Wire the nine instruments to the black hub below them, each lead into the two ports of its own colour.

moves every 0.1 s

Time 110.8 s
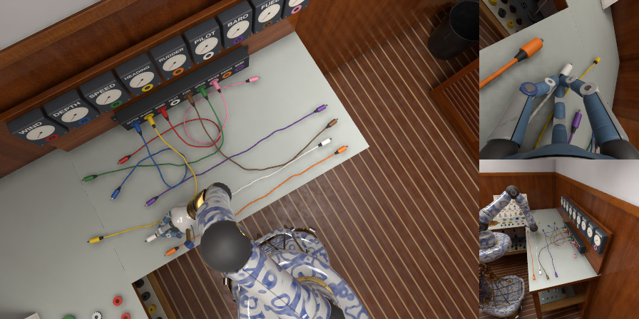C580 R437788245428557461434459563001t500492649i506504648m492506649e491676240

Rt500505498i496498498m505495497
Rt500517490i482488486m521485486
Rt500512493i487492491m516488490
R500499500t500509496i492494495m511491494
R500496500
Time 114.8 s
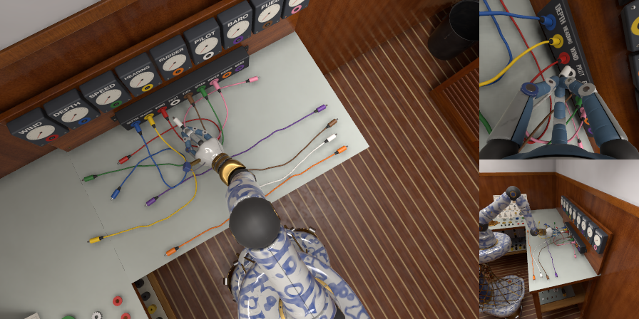C580 R457772322434534567551453573000t500493648i504504647m493505649e504674251

R497509520494516494500t500513493i488492492m516490490
R494505515495514495500t500514493i487491491m517489489
R494502510496510496500m516489489
R495501505497507498500t500513493i489492492m515490490
R498499502t500510495i492494495m511492493
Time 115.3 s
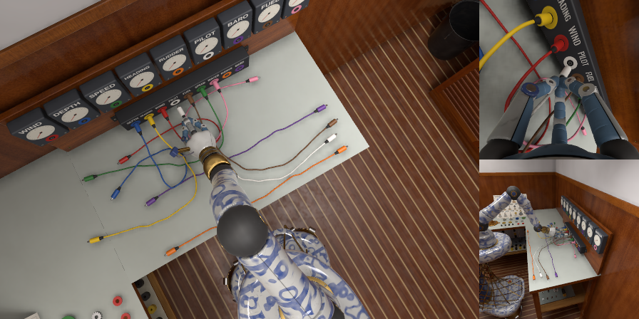C580 R456775329453544576562455565000t500493648i504503647m493506649e498675247

R498499500
Rt500509496i493495496m510492494
R500500500
hold
hold
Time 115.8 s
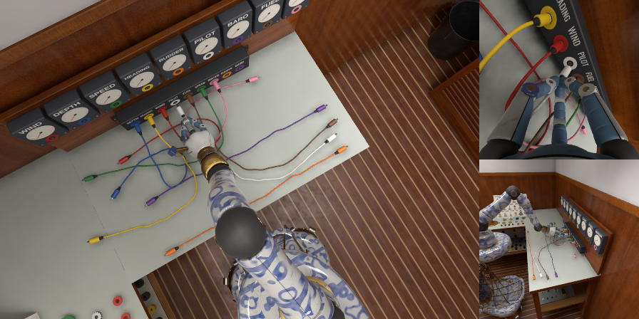C580 R455775329453544576562455564000t500493648i504504647m493506649e498675246

R499500501499500499500
R499500503
R498500504499499499500
R498500504
R498500503499500500500
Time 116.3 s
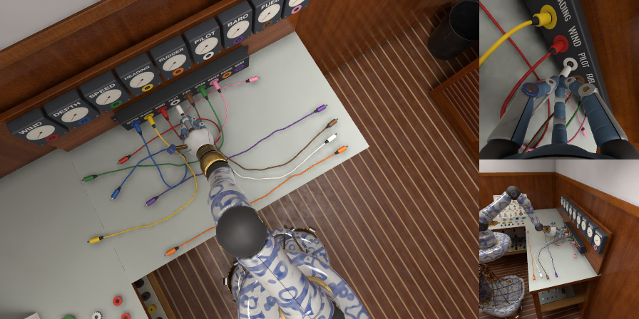C580 R455776331453546575561455565000t500493648i504504647m493506649e498675247

R498500502499500500500
R498500502
R499500503
R498500503
R498499503
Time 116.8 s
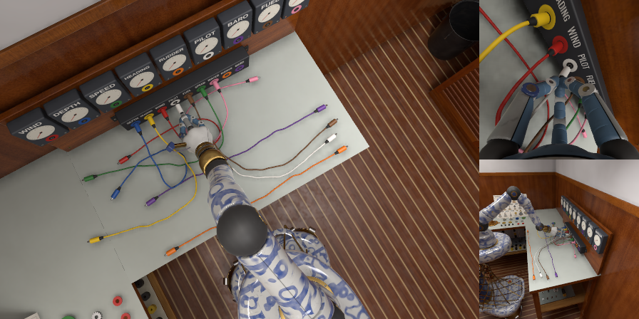C580 R454776332454547575561456566000t500493648i504504647m493506649e498675247

R498499503t500510495i492494495m511492493
Rt500511494i491493494m513491492
Rt500512494i490493493m514490491
Rt500513493i488492492m516490490
Rt500514492i487491491m517489489
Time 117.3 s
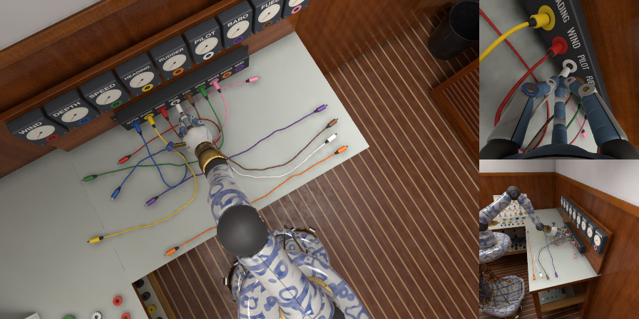C580 R454776332454547575561456566000t500493648i504503647m493506649e498675247

R499500501t500515492i486490490m518488488
R502500498t500516491i485490489m519487487
R504500494t500517491i484489488m520487486e498498496
R503500494t500517490i483489487
Rt500513493i488492492m515490490
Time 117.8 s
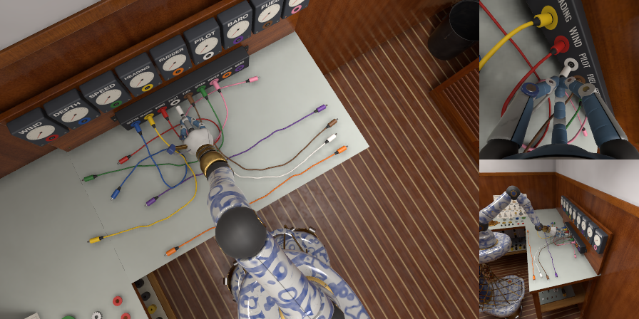C580 R455776330453547575561456566000t500493648i503503647m493506649e498675246

Rt500509495i493494495m511492493
hold
Rt500510495i492494495
Rt500511494i491494494m513491492
R500499501501500501500t500512494i490493493m514491491
R500499502502500501500t500513493i489492492m515490490
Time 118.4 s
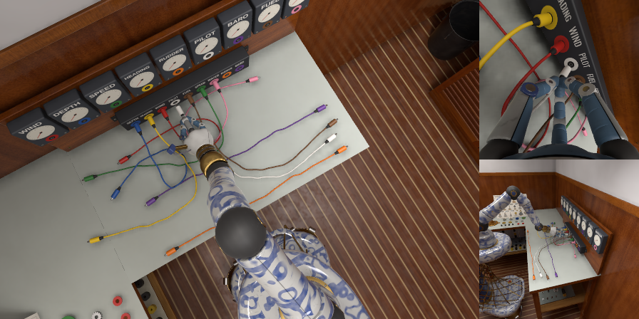C580 R455776330453546575561456565000t500493648i504503647m493505649e498675246

R500499503t500514493i488492492m516489490
R499500503i487491491m517489489
R499500503t500513494i489492493m515490491
R498500503t500510495i492494495m511492493
R498500503m512492493
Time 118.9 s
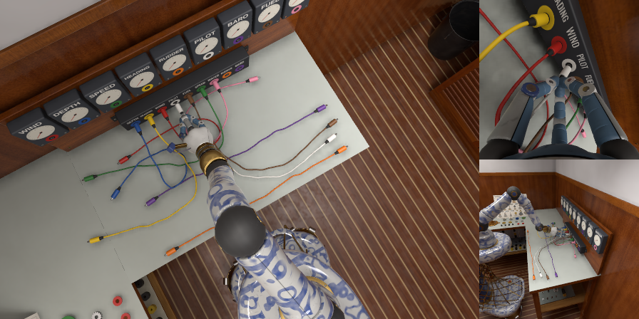C580 R454775332453545576562455565000t500493648i504503647m493506649e498676247

R498500503t500511494i490493494m513491492
Rt500512494i489493493m514490491
Rt500513493i488492492m515490490
Rt500510495i492494495m511492493
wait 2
R499501502506500504500
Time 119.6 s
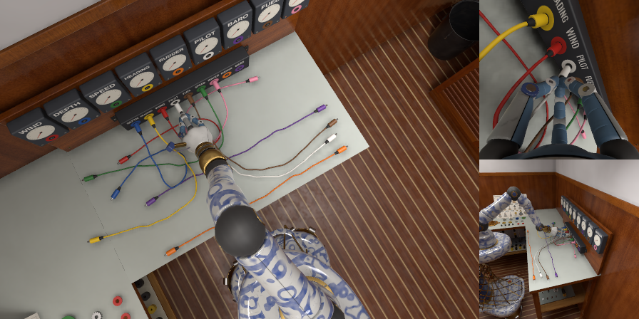C580 R454775333453545576562455565000t500493648i504503647m493505649e498676247

R499502502513501507500
R498503502516502509500m512492493
R498502503516503509500t500511494i491493494m513491492
R497502504517502509500t500512494i489493493m514490491
R497502504516502508500t500513493i488492492m515490490
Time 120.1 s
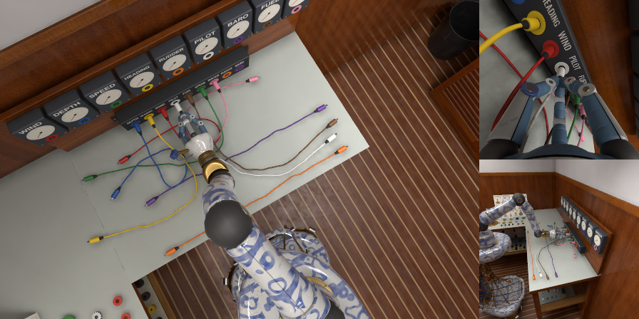C580 R454776333451516586571449550000t500493648i503503647m493505649e491688251

R496502506511502506500t500514492i487492491m516489489
R495501508505501503500t500515492i486491490m517489488
R494500510i485490490m518488488
R495500510t500516491i484490489m520487487
Rt500514493i487491491m517489489
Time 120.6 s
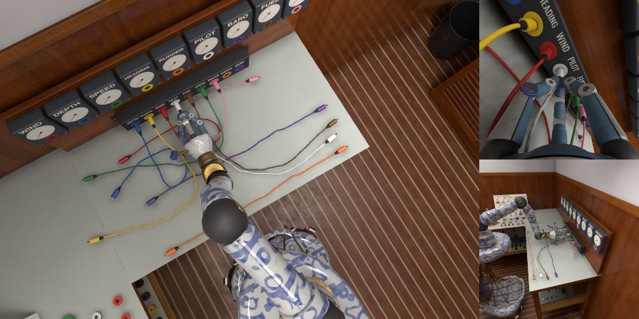C580 R453777334452509587573449545000t500493648i503503647m493505648e489694252

R496499508t500510496i493494496m511492494
hold
hold
hold
R497499506e497502498
R499499503
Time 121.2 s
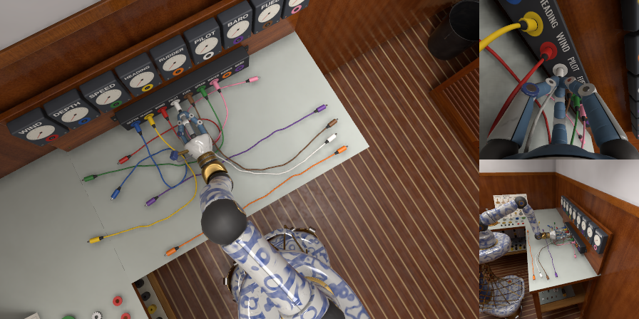C580 R453777334452509587573449546000t500493648i504503647m493505649e489694252

R500499501i492494495
R501499500t500509495i493494495
R500499500t500505496i497497497m507495495
R500499500t500497498i504501499m499499497
Rt500492498i509504500m494503498
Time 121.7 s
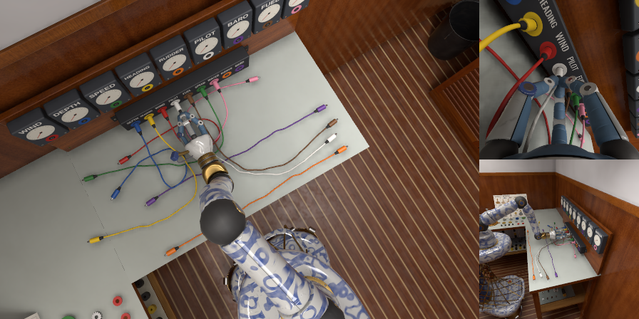C580 R453776334452508587573449545002t500490647i506504646m491506648e489694252

Rt500492498i509504500m494503498
Rt500493499m494502499
Rm495502500
Rt500497500
hold
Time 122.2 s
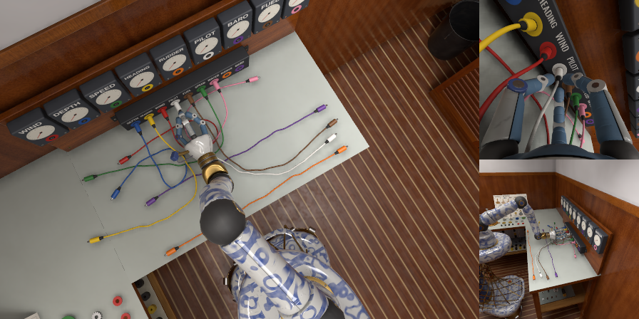C580 R453776334452508587573449545018t500482646i514507647m485509646e489694252

R502498497t500499501
R503494494t500500501
R505489489499499500500t500501501m501500500
R506486485499498499500t500502500m502499500
R506486482497495498500
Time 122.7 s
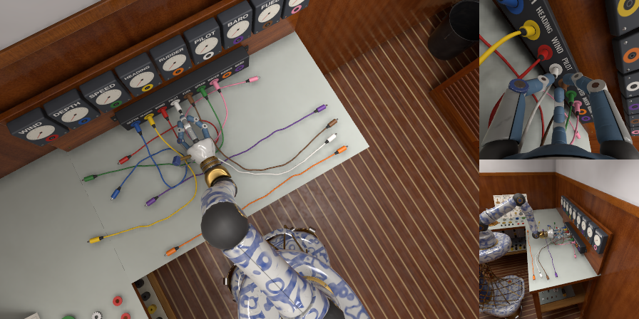C580 R455772328450510586572449548017t500483647i514507647m485508646e490689250

R504488482495491496500
R501492483493488495500t500501500
R498495483491485494500
R496496484491484493500
R496496484492484492500
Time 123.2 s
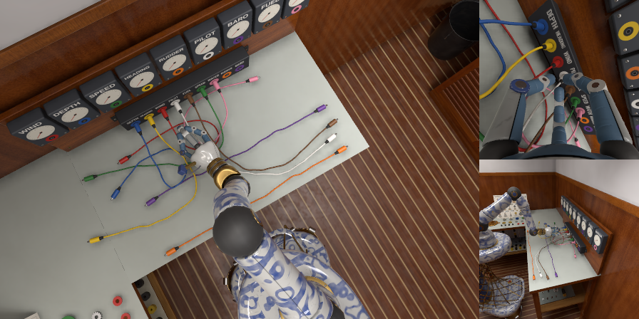C580 R454769319434526570553450569015t500484647i514507647m486508646e497677247

R495496484492483492500
R495496483492482492500
R496496484493482492500e513485496
R495497483495482491500
R494497483495482492500
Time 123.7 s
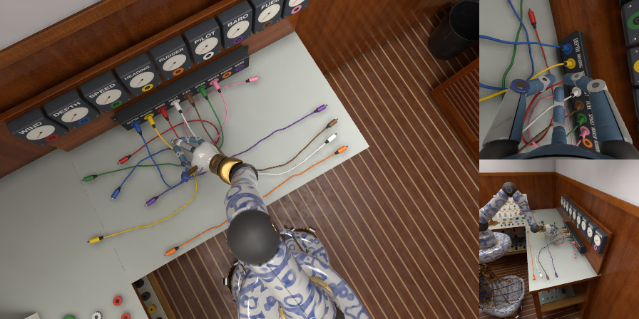C580 R451768309421544543521453586015t500484647i514507647m486508646e503668244

R494496483496482492500
R495497483497482492500
R494499482497481493500
R494502483498481494500
R494505484498480495500
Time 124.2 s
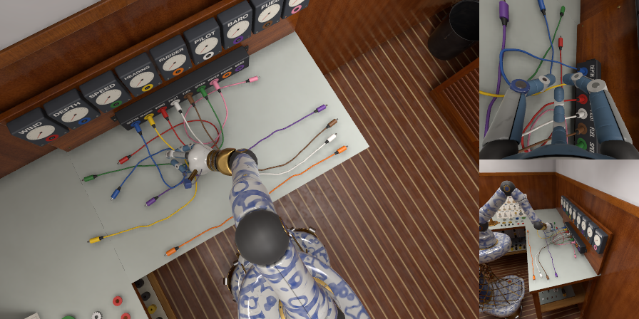C580 R448768299418555514487457589015t500484647i514507647m486508646e507665244

R494508483499480496500
R494511484499480496500
R494512484500480497500
R494512484500480498500e489517509
R494512484500480500500
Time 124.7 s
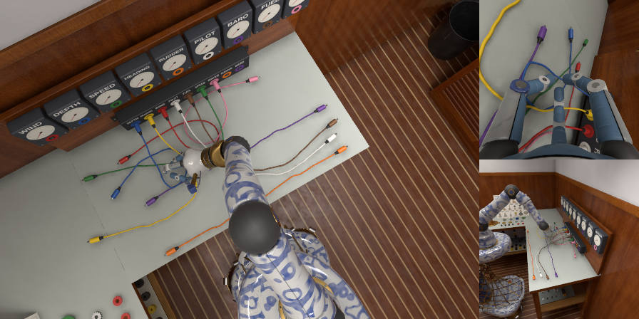C580 R445774290421560485454459579015t500484647i514507647m486508646e504672248

R493513483499480500500
R493513484499480500500
R493512484499480501500
R494511485499482501500
R495510487499485501500
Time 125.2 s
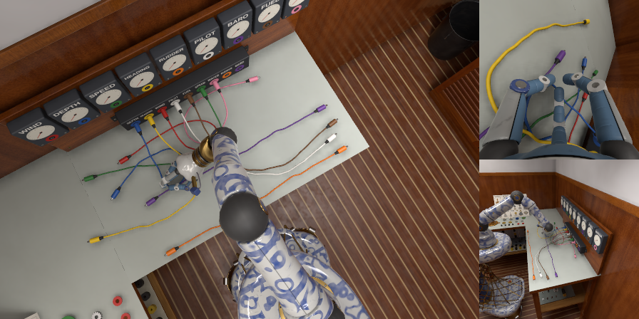C580 R442780281430558458431459560015t500484647i514507647m486508646e499682253

R496507490499489501500
R498504494500492501500
R499502497500496501500
R500500499
hold
hold
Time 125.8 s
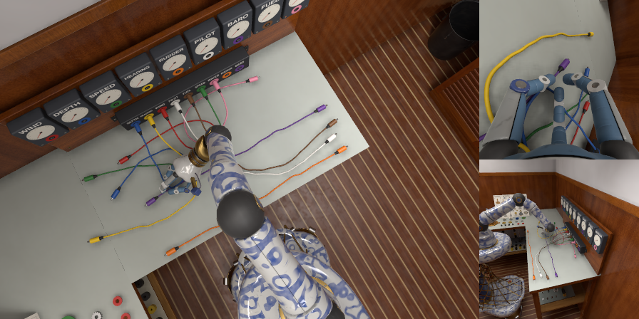C580 R441782279434557452426459553015t500484647i514507647m486508646e498686255

R493502495
R487506491500501500500
R484510489
R486512490500501499500
R491511493
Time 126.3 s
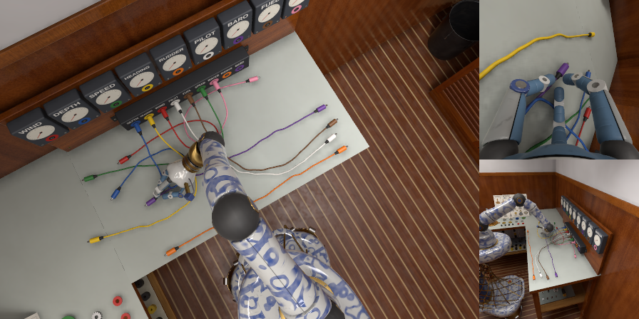C580 R435785275434557452426459554015t500484647i514507647m486508646e495688254

R496508497
R499504499
hold
Rt500502500i497499500m502499500
Rt500504500i495498500m504498500
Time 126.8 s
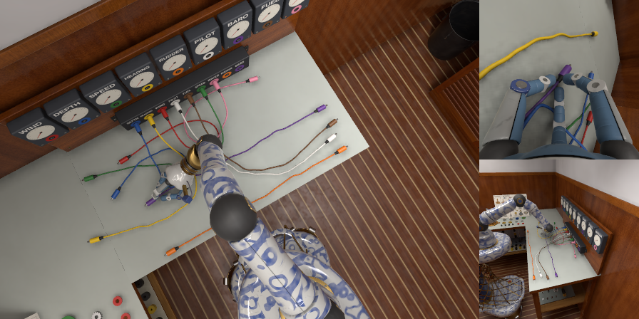C580 R434787274434558452426459554014t500486646i514507647m487508646e494689254

hold
Rt500504500i495497499m504497500
Rt500504501i495497500m504497500
Rt500504500m504497500
Rt500505500i496498500m505496500
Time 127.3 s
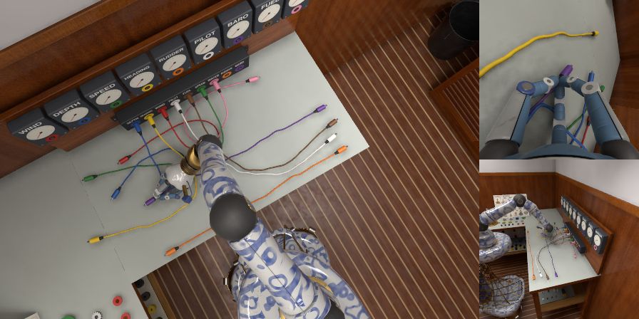C580 R434788274434558452426459554002t500491647i507504647m491506648e494689254

Rt500506499i495497499m506496499
Rt500507499i494497499m507495499
Rt500508498i494496499m503497498
Rt500512494i488493493m514491492
Rt500523486i475485480m527483479
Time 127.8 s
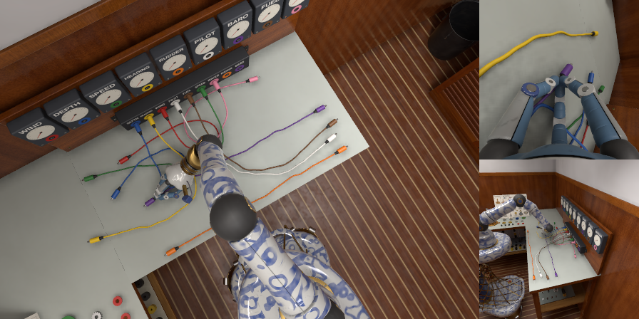C580 R434787274434558452426459554000t500493649i504503649m492506649e494689254

Rt500524485i474484478m529482477
R500497500t500519489i479487484m524485483
R500492500t500515492i484490489m518488488
R500486500t500510495i490493493m513492493
R500484500i491493494m512492493
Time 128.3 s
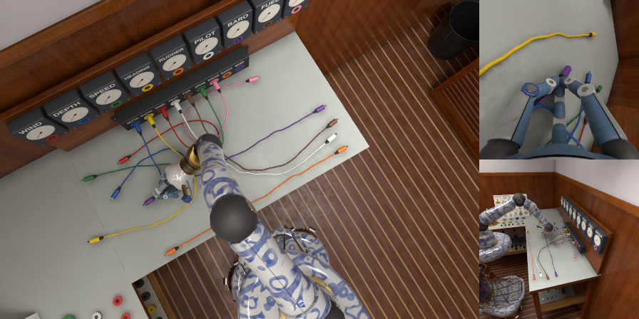C580 R434784274434558452426459554000t500493648i504503648m493505649e494687253

R500489500
R500495500i490493493m513492492
Rt500512494i488492492m514491491
Rt500513493i487492491m515490490
Ri486491491m516490490
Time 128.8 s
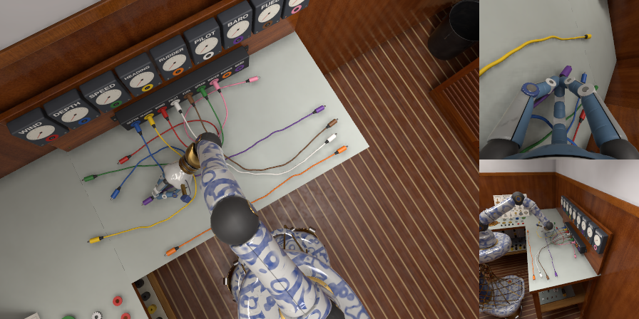C580 R434782274434558452426459554000t500493648i504503648m493505649e495685252

R501499500t500514492i485490490m517489489
R502494501500502500500t500515492i484490489m518488488
R503487501500504500500t500516491i483489488m519488487
R505474502500507500500t500515492i485490489m517489488
R507463503500510500500t500510495i490493494m512492493
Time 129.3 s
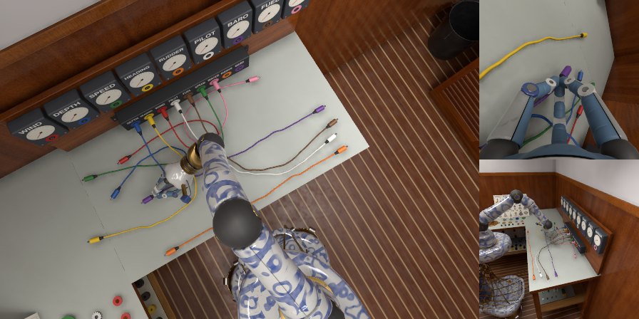C580 R435776275431558456429459558000t500494648i504503648m493505649e497680250

R509454504500513500500
R511450505500514500500
R515455509500515500500t500511494i489493493m513492492
R519464515500515500500t500511495i490493494
R524479524500515500500t500512494i489492493m514491492
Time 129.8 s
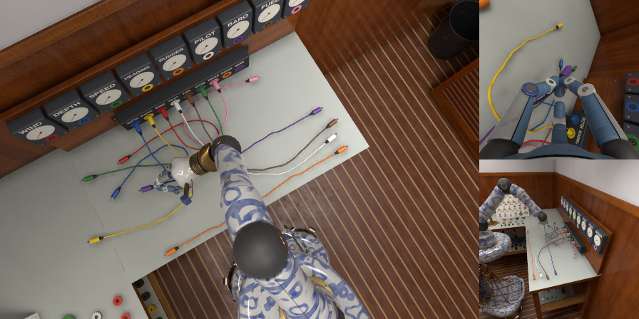C580 R441755278423558473444459572000t500493648i504503648m493505649e507661238

R529492531500516500500i487492492m515490491
R533502536500516500500t500511494i489493493m513491492
R536507538500516500500t500510495i491494494m511492493
R536509539500516500500
R536509540500517500500
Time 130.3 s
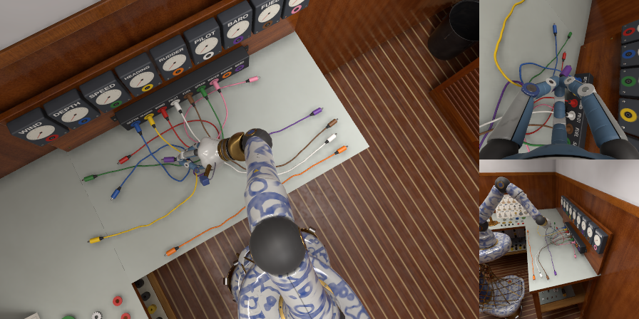C580 R459754298419558498469459586000t500493649i504503648m493505649e514660242

R536509540500517501500m511493493
R536508540500517501500e506508513
R536509540500518501500
R535509539501518501500m512492493
R536510538501518502500t500511494i489492493m513491492
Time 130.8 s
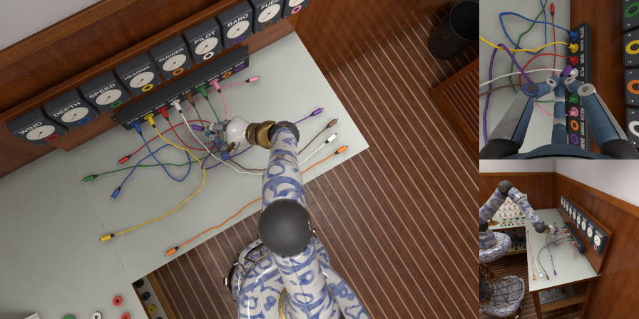C580 R477759320421557523498459591000t500493649i504504648m493505649e518664249

R536511538501519502500t500512494i488492492m515490491
R536515538502519502500t500513493i486491491m516490490
R535517536502519502500t500514492i485490490m517489489
R536520535502520502500t500515491i484489488m519488487
R534521534502520502500t500513493i487492491m515490490e503520517
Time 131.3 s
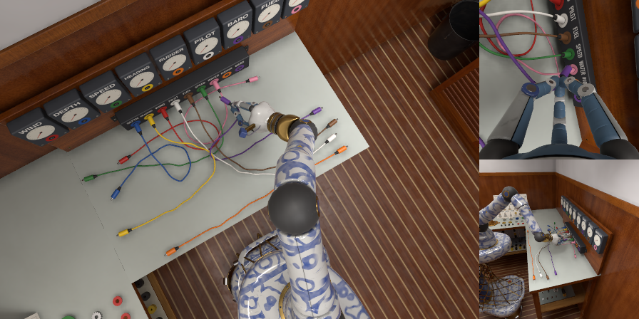C580 R497767340431553549529458586000t500493648i504503648m493505649e523672258

R530520534503520503500t500510495i491494494m512492493e500521516
R523518532503519502500e497519513
R513514528503518502500
R504510522503516502500t500511494i489493493m513492492
R498505515503512501500t500512494i488492492m514491491
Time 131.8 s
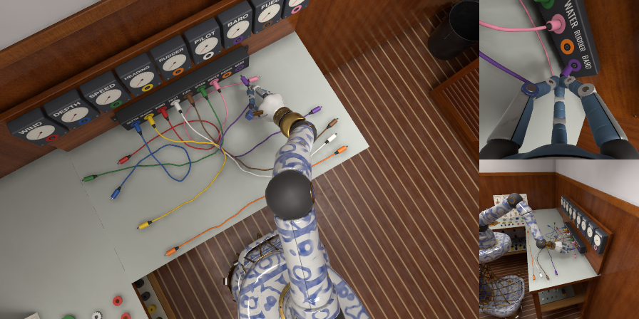C580 R508775356448548571556457571000t500493648i504503648m493505649e522681264

R495502509502508501500t500513494i487492492m515490491
Rt500514493i486491491m516490490
R498500501500501500500t500511495i490493494m512492493
Rt500509495i491494494m511493493
hold
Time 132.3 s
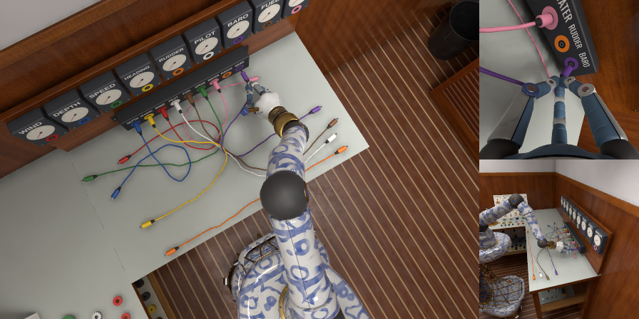C580 R506776358453546575561456566000t500493649i504503648m493505649e520682264

hold
hold
R500499501499500499500i491494495m511493494
R499499502498500498500
R499499503497500498500
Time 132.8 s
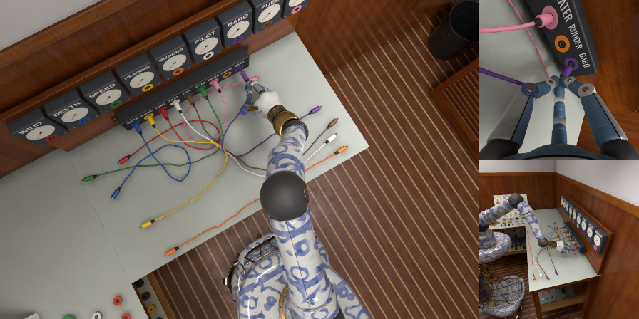C580 R506776359453548574561456567000t500493648i504504648m493505649e520681264

R499499503496500498500
R499499503
R498499503
R498500503
R498500503
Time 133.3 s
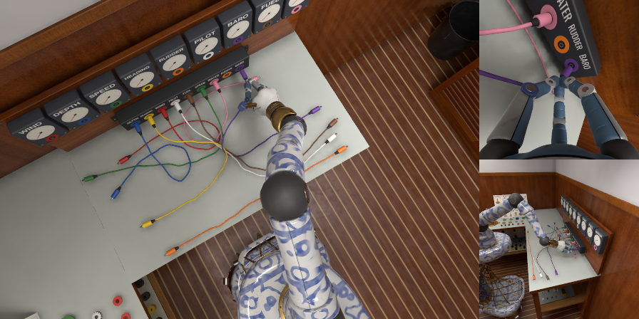C580 R505776360454551573560458568000t500493648i504504648m493505649e520681264

R498499503
R498499503
hold
Rt500511495i491494494m512493493
Rt500512494i489493493m513492492
R500500501t500513494i488492492m515491491
R500500501501500501500t500517490i483489487m520488486
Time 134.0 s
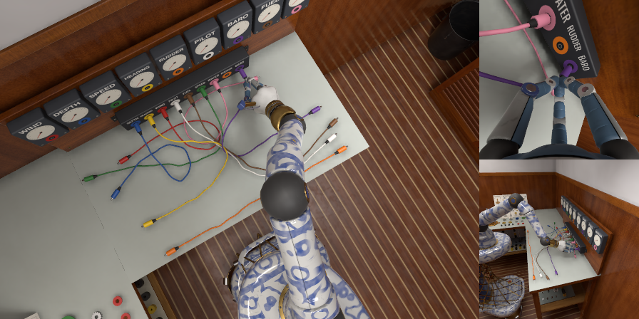C580 R505775361454551573560458568000t500493648i504503648m493505649e520681264

R499501501506500503500t500528481i469481472m533480471
R499502500511501506500t500527482i471482474m532481473
R499503500513502507500t500523486i475485480m527484479
R499503501514502508500t500518489i480487485m522487484
R499503502515502508500t500519489m523486484e496524510
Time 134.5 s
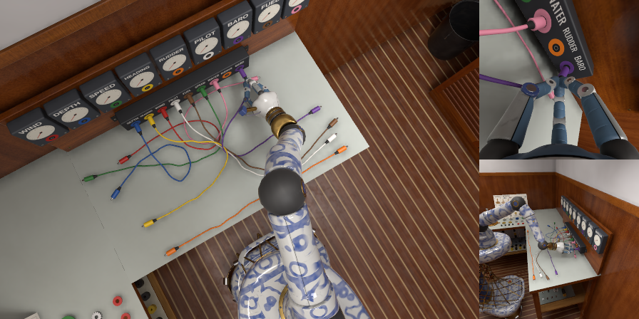C580 R505776361452537580565453561000t500494648i504503648m494504648e519687267

R499503503515502508500i479487484m524486483
R498502503515502508500t500520488i478486483m525485482
R498502503514502507500t500521487i477485481m526485480
R497502505509501505500t500522486i476485480m527485479
R495501506t500523486i475484479m528484478
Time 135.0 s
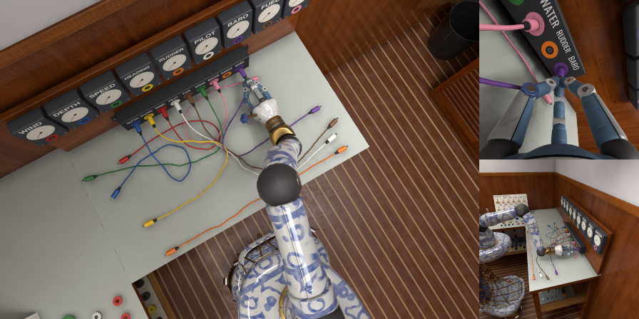C580 R505777361452510587573449546000t500494648i504503648m493504648e519698271

R495500507502500501500t500523485i474484478m529484477
R495500507t500524485i473483477m529483476
R495500507t500525484i472483476m530482475
R494500509t500525483i472482475m531482474
Rt500526483i471482474m532482473
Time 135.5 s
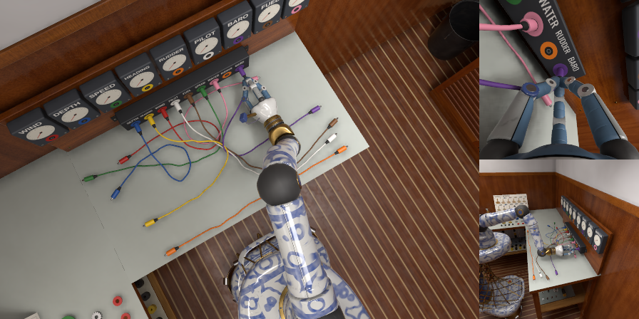C580 R504777362452509587573449545000t500494648i504503648m494504648e519699271

Rt500527482i470481472m532481472
Rt500527481i469481471m533481471
Rt500528481i468480470m534480470
Rt500529480i468480469m535480469
R495499506t500529479i467480467m535479467
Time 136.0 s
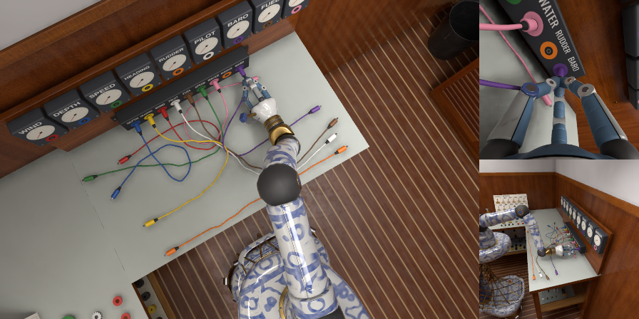C580 R504777362452509587573449545000t500494648i504504648m494504648e519699272

R497499503t500530478i466479466m536479466
R498500500t500531478m537479465
R500500498
Rt500522484i474484476m528484475
R500500499t500504494i494495492m509495491
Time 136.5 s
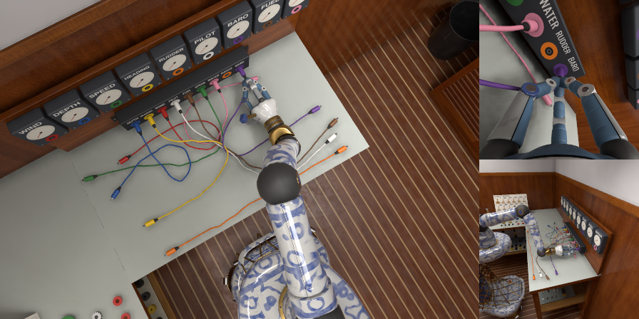C580 R504777362452509587573449545000t500494647i504504647m494504648e519699272

Rt500491499i508503499m495503498
Rt500490500i511505500m492505499
Rt500490501m493505500
Rt500495501i505503501m494504500
Rm498501500
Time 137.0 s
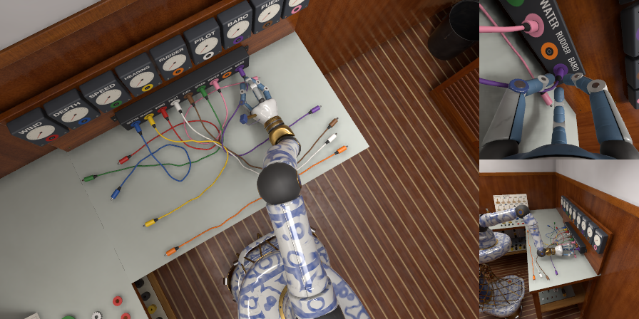C580 R504777362452509587573449545017t500483647i514508647m485509646e519699271

R500499500m501500500
R501497498t500501499
R503494494
R505490489499499500500t500501500
R505487483499498499500e498484493
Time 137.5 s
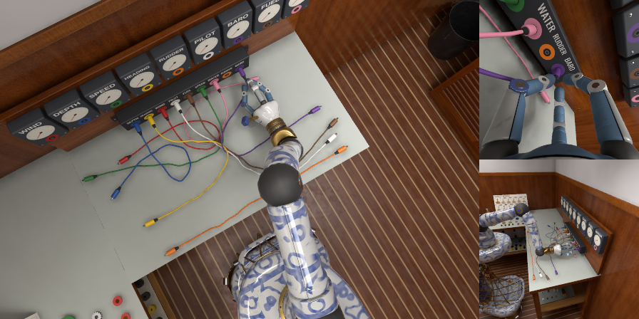C580 R506774358451509587573449546016t500484646i514508647m486508646e520696271

R502487476497496498500
R498489471495493497500
R493491467493489495500
R489495464492486494500
R485497462492485493500
